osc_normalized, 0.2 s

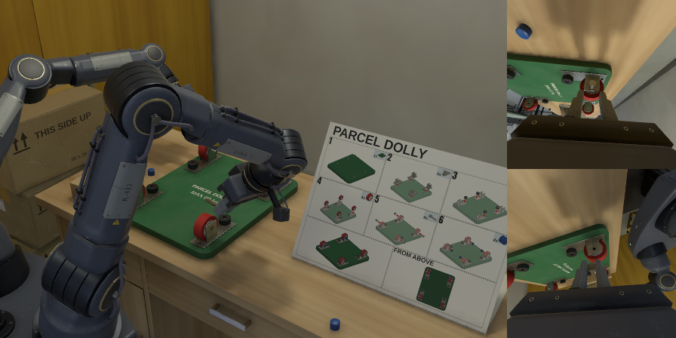R 387 -243 861, -3 65 -76, -97 15 17, 14. L 643 56 846, -1 -65 -76, 100 -1 0, 28. Base. Camera -411 -912 1550, 70 52 -50, 59 -81 -2

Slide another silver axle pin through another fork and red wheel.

[-0.048, -0.164, -0.058, -0.004, -0.170, 0.139, 1.00, -0.001, -0.002, 0.000, 0.000, 0.000, 0.000, 0.48, 0.000, 0.000, 0.000]
